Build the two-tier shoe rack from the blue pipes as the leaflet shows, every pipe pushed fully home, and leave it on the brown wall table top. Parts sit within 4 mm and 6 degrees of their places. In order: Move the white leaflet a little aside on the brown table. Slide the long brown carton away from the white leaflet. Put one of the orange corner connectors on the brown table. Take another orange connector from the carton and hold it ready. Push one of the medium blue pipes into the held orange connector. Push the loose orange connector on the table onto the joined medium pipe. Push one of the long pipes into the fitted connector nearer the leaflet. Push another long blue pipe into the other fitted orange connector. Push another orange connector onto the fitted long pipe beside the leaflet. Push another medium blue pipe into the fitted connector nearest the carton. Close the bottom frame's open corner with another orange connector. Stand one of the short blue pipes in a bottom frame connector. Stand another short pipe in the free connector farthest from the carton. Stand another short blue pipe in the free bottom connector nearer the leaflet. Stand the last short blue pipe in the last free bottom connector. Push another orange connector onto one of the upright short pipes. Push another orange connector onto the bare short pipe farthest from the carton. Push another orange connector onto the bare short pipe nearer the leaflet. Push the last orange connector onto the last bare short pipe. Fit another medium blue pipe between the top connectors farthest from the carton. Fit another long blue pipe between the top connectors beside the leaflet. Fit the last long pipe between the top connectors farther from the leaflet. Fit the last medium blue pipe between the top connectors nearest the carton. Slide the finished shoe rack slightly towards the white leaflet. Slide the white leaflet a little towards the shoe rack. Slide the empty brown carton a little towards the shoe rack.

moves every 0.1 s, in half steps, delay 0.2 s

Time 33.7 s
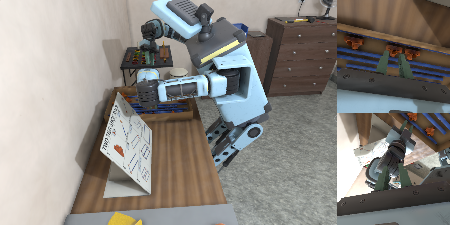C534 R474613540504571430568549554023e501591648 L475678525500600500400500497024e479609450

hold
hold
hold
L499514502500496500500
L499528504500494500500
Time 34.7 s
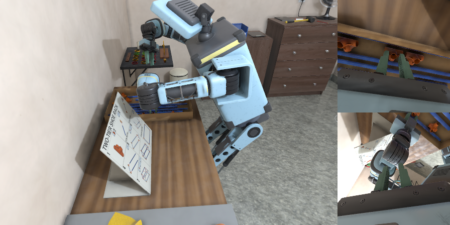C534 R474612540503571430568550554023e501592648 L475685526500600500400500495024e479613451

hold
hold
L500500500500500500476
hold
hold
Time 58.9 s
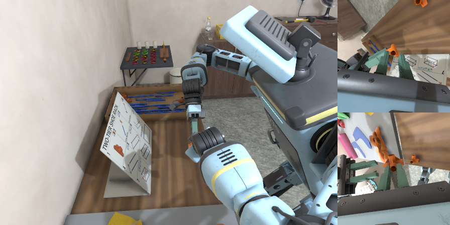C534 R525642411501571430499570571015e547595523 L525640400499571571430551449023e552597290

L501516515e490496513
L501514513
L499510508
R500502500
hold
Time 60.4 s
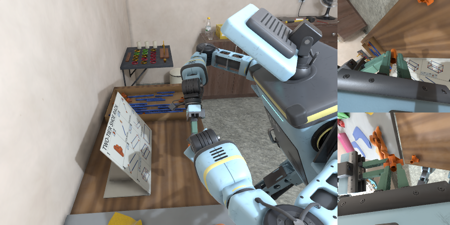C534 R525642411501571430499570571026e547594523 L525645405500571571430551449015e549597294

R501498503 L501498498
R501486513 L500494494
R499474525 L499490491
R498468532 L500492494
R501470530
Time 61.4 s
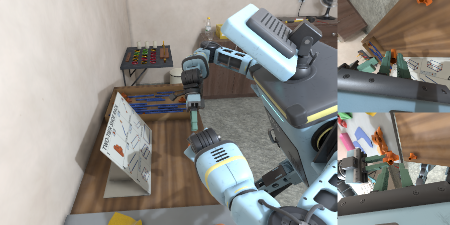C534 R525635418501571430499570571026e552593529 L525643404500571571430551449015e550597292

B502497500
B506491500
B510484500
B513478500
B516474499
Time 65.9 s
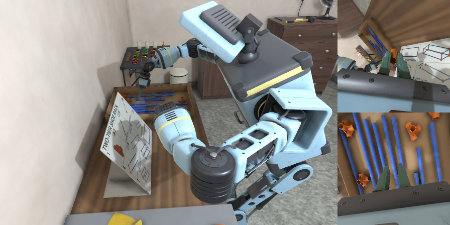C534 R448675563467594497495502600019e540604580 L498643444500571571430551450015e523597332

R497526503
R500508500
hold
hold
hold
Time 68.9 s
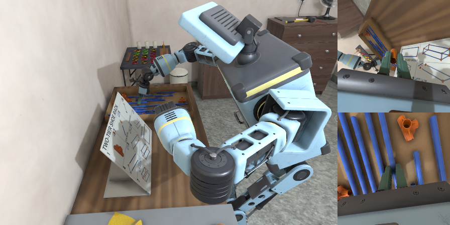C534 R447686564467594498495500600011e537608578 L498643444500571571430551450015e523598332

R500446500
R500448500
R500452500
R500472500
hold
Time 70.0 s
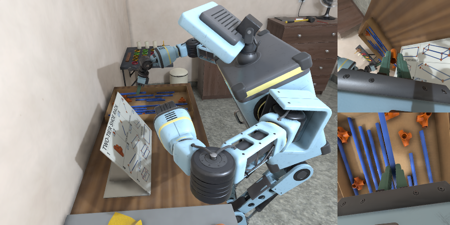C534 R447671564467594498495500600011e540603580 L498643444500571571430551450015e524598331

B489518500
B486523501
B483527501
B481531500
B480533500
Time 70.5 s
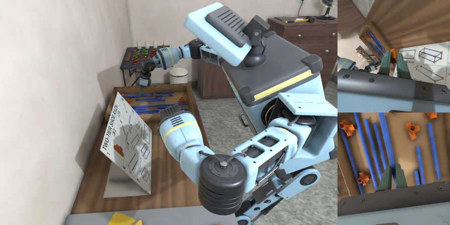C534 R453671554467594498495500600011e547603569 L504643434500571571430551450015e531598321

B479534500
B478535501
B478536501
B479535500
B480533500
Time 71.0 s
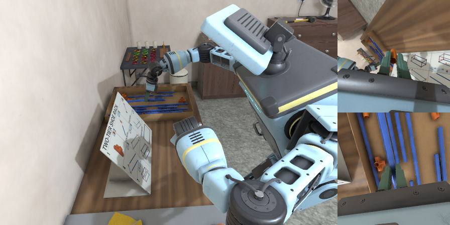C534 R465671535467594498495500600011e558603550 L516643415500571571430551449015e543598302

B481530500
B483526500
B486522500
B489518501
B492514501
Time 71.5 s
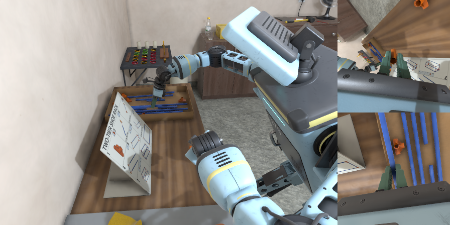C534 R476671519467594498495500600011e569603534 L528643399500570571430551450015e553598286

B495509500
hold
hold
hold
hold
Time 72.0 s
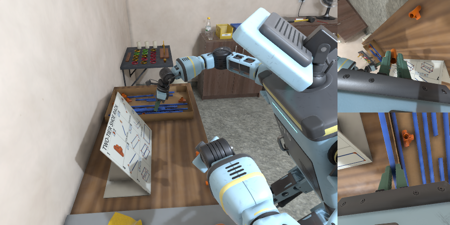C534 R479671513467594498495500600011e571603530 L531643393500570571430551450015e556598282

hold
R524482488499504497500 L481518493487514512500
R548464476498508493500 L458538486475530527500
R564452467497510490500 L449548482467540530500
R575446461496510488500 L444552478464544531500
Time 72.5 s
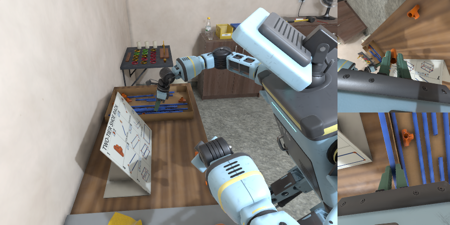C534 R482668512468595498497501600011e575601532 L527646393500575566423543452015e553598285

R581440458497512486500 L442550478463546529500
R581440458497512486500 L443550476464548527500
R581442458497512486500 L443550476463550524500e471490558
R582442459497514486500 L444550478462552520500
R581440458497514486500 L442548478464554516500
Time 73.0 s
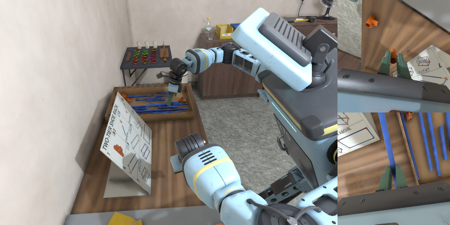C534 R503653501478597499508503600011e585597537 L512660387501593538402507484015e545597299

R581440458497512486500 L445550476463554512500
R581440458499512487500 L450548480467548507500
R583440457499512487500 L459546484474538505500
R583444453499512487500e505478498 L474542490483524504500
R579448447499512487500e498472495 L487538495491512501500
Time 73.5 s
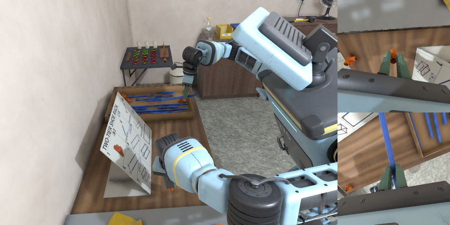C534 R525636490488599500520503598011e590594539 L497674381501600506405499532015e539600317

R569462432499508491500 L496536499
R558482417500504494500 L498532499500502500500
R541506406499500497500 L501522498
R521526401499496502500 L500506500
R508540402500494506500e429474455
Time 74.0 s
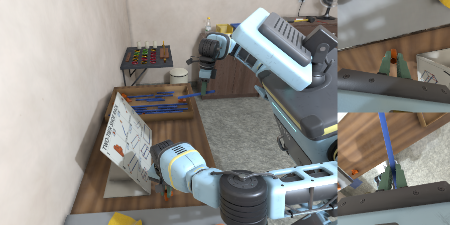C534 R543627472495600500528501596011e583587535 L495683380500600500408501540015e538605321

R498548405499492508500e426478448
R494552405499490508500e421486439
R492554405499490508500e418492430
R494554405499490508500e420498420
R494554405499490508500e423506412
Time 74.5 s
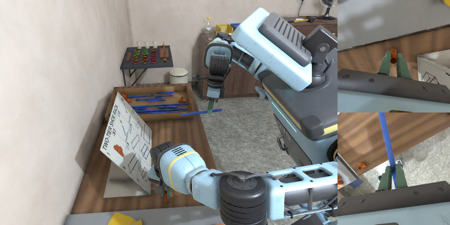C534 R544639446489599500521502598011e562582519 L495683380500600500408500540015e538605321

R494554405499490508500e428508408 L500500500
R491552406500490511500
R493552407501490509500
R494554405501490509500
R492554405500490511500
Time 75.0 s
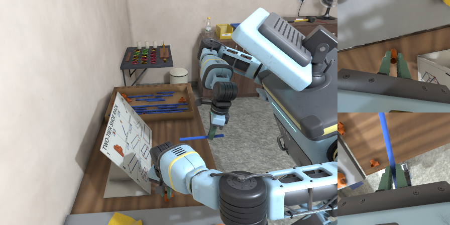C534 R542653420481598500511502599011e543585493 L495683380500600500408500540015e538605321

R492554405500492511500e468526393
R493552407501492509500e478526395
R493552407501490509500e486530398
R492554405501490509500
R495556408503490510500 L503504499500500500500
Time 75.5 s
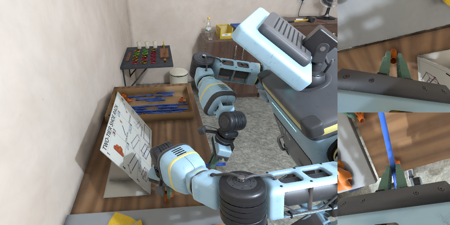C534 R540667395473596499503502600011e535592464 L495683380500600500408500540015e538605321

R493550418501492509500
R495554436500494506500 L500500500
R495554462500496504500
R499550485
R500530496
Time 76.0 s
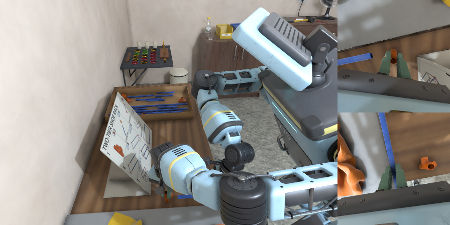C534 R538682374466594499496500600011e536603443 L495684380500600500408500540015e538605320

R500510500
hold
hold
R500500500
hold
hold
R499500502
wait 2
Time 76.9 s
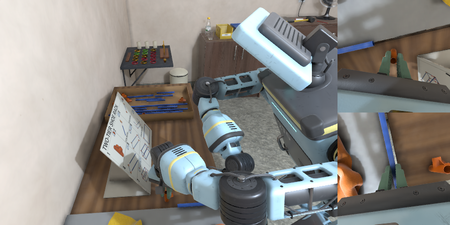C534 R538687373466594499495500600011e536606442 L495684380500600500408500540015e538605320

hold
R494500526500498500500
R489500551
R488498560499498502500
R491496552
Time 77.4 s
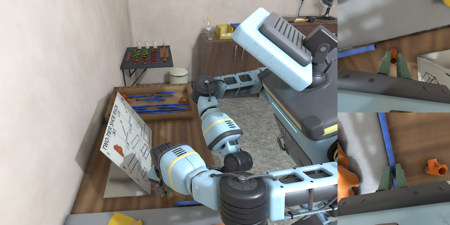C534 R537687378466594498494500600011e535604448 L495684380500600500408500540015e538605320

R495496530
hold
hold
hold
R494502498 L500500500500498500500
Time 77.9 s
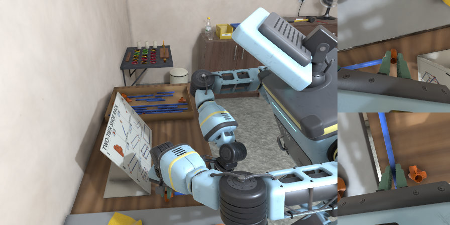C534 R535687385465594498494500600011e534603454 L495684380500600500408500540015e538605320

R489502496499500502500 L500500500500496500500
R489502496
R493500497
R494500498
R494500498
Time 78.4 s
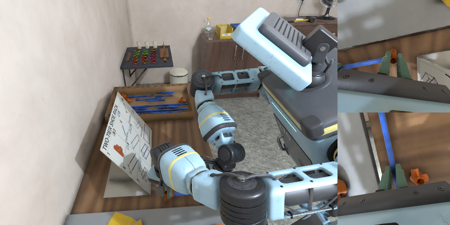C534 R533687385464593498494500600011e534603454 L495684380500600500408500538015e538605320

R497500497
R498500495500500500500
R500500494
L499498502500502500500
R500500496 L499498502500512500500
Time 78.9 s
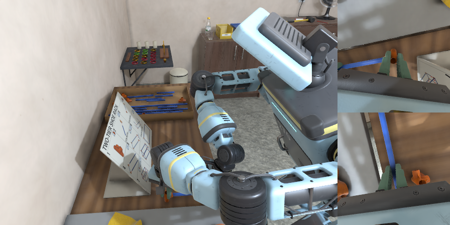C534 R533687384464593498495500600011e534603453 L495684380500600500408500539015e538605320

R500500494 L499500502500522500500
R500502494 L501500503502526501500
R498502495 L501500503502528501500
R497500497 L499498502501528498500
R497500497 L500498500501524498500
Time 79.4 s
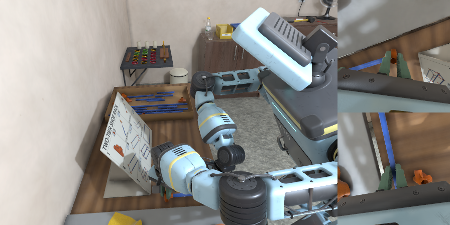C534 R532687383464593498495500600011e534604452 L495684380499600500417499556015e538605320

R496500499 L500500500
R496502500 L500500500500504500500
L500500500
hold
R500500500
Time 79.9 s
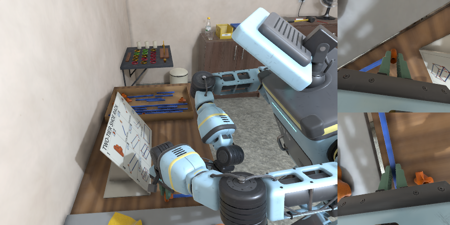C534 R531687382464593498494500600011e534603452 L494684380500600500424500565015e538606320

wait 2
R496500500
R492500499
R492500499
R494502500
R494502500
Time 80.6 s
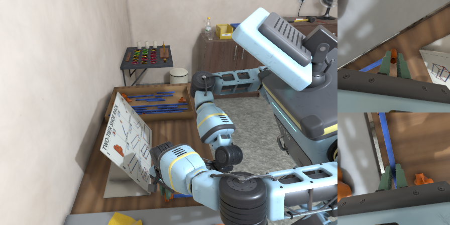C534 R530687382464593498494500600011e534603452 L494684380500600500424500565015e538606320

R494500500
hold
R496500500
R496504500 L504502501
R496506500 L504506501
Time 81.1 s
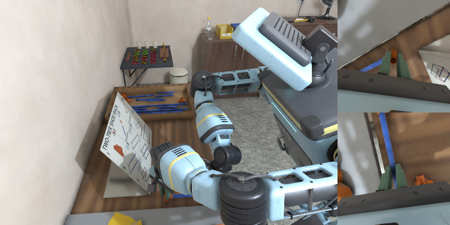C534 R529687382464593498494500600011e534603452 L494684380499600500424499565015e538606320

R496508500 L504508501
R496508500 L504506501
hold
hold
hold
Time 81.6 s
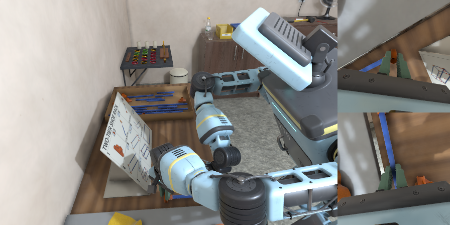C534 R529688382464593498494500600011e534604452 L494685380499600500424499565015e538606321

L504500500
L503500499501500498510
L502500501501500498508
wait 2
L503498499
L504478500499504497500
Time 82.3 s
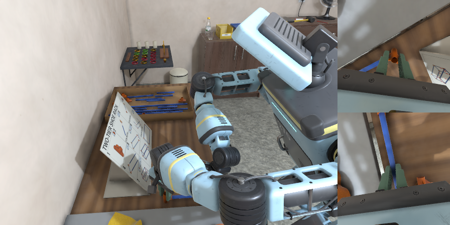C534 R529689382464593498494500600011e534604452 L494685380500600500424499565023e538607321

L508460501501512492500
L520462503503530480500
L533476502507548471500
L540488503511558466500
L540492503514558463500
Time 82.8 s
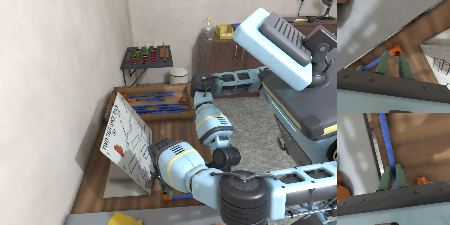C534 R529689382464593498494500600011e534605452 L498678380510599501436506577023e538605321

L541494505519556462500
L539498504522554466500
L529514503518540475500
L519526501513524484500
L511522500507512492500
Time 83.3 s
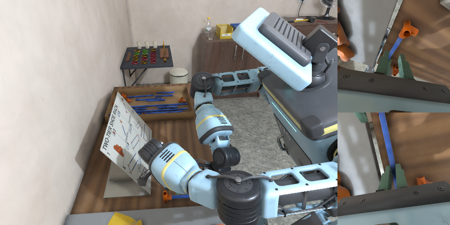C534 R529689382464593498494500600011e534605452 L507676381541591503482505598023e538611325

hold
hold
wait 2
L498500499
L497500501
hold
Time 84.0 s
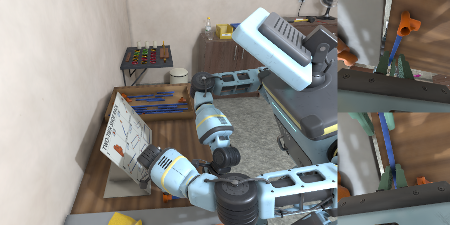C534 R529689382464593498494500600011e534604452 L510680381548588504493500600023e538615327

hold
hold
L499520502499502497500
L497538503
L497542501
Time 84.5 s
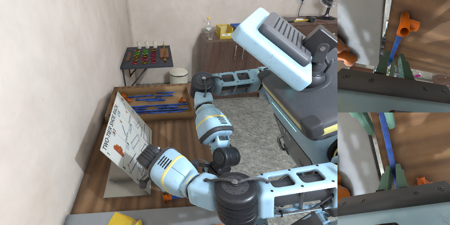C534 R529689382464593498494500600011e534604452 L510681381548587503494500600023e538616329

L498532499
L500520500
hold
hold
L500498500500502500477
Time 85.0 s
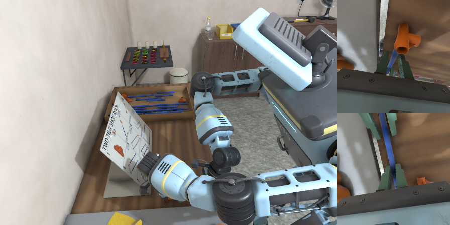C534 R529689382464593498494500600011e534605452 L509689381549587503494500600023e539620332

hold
L500500500500500500500
hold
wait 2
R500500500500500500511
hold
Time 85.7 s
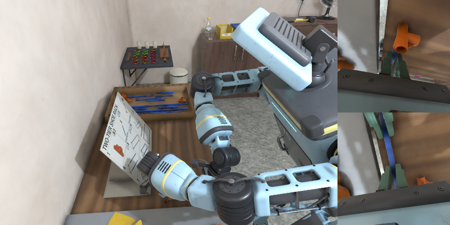C534 R529689382464593498494500600011e534604452 L509689381549587502495500600011e539620332

hold
hold
R500488500
R500466500
R500448500500502500500
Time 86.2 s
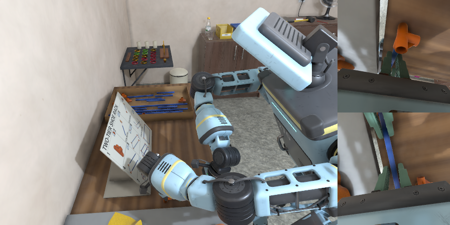C534 R529688382464593498493500600022e534604453 L509689381549587502495500600011e539620332

R500440500
R503448503494516498500
R506466507485542494500e500484517
R508482507479558492500
R508490507478564491500
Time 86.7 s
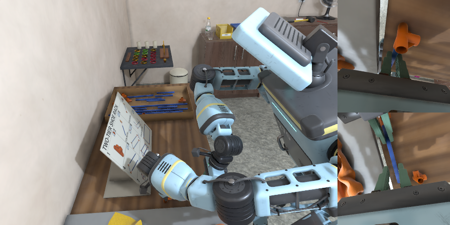C534 R530675383466594498509505599022e534597456 L509689381549587502495500600011e539620332

R509496510479564492500
R509496510479564492500
R510498508479566492500
R510498508482566491500
R509498510482566491500
